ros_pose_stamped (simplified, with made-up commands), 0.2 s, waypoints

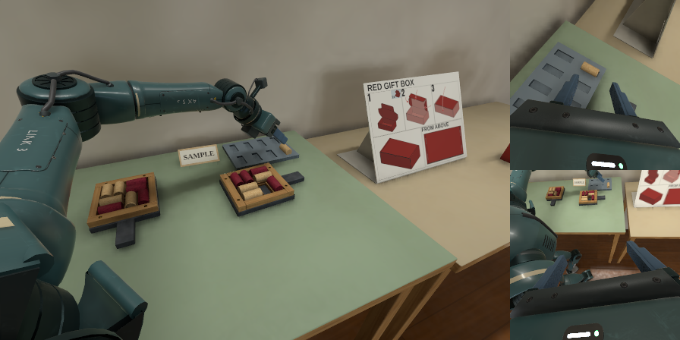R 249 -283 1215, 35 70 -62, 92 -37 10, 110. L 657 361 940, 69 -20 -70, -27 -96 1, 58. Base. Head 34 34. Camera 102 50 1247, 68 47 -56, 57 -82 0
right_pose: {position: {x: 0.2492, y: -0.2829, z: 1.2151}, orientation: {x: -0.734, y: -0.521, z: -0.385, w: 0.206}}
right_gripper: {position: 0.1100}
left_pose: {position: {x: 0.6572, y: 0.3607, z: 0.9402}, orientation: {x: 0.913, y: -0.123, z: 0.385, w: 0.055}}
left_gripper: {position: 0.0580}
base: {forward: 0.0000, left: 0.0000, turn_left: 0.000}
head: {pan: 0.601, tilt: 0.594}

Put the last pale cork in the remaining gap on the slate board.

right_pose: {position: {x: 0.2492, y: -0.2830, z: 1.2146}, orientation: {x: -0.734, y: -0.521, z: -0.385, w: 0.206}}
left_pose: {position: {x: 0.6798, y: 0.3651, z: 0.9321}, orientation: {x: 0.897, y: -0.198, z: 0.385, w: 0.087}}
base: {forward: 0.0002, left: -0.0001, turn_left: 0.000}
